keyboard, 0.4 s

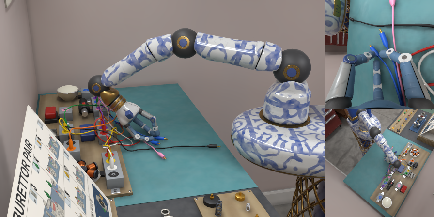R -32 647 1221, 72 67 -17, -65 74 15, 18, tips 0 -20 147, 15 -1 143, -15 -1 143. Base. Camera 1476, 0 41 91, 100 -1 0

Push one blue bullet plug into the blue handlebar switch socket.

> x7 thumb 0 -4 0 index -26 -20 -17 middle 25 -20 -16
